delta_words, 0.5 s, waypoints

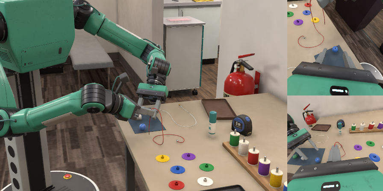R 17 486 1121, 82 40 40, 44 0 -90, 0. L 5 557 1262, -27 67 -70, -93 0 36, 55. Camera 1480, 0 36 93, 100 1 0

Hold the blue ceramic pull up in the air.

R right 0 L left 11 down 33 near 25 tipaway 0 close 17
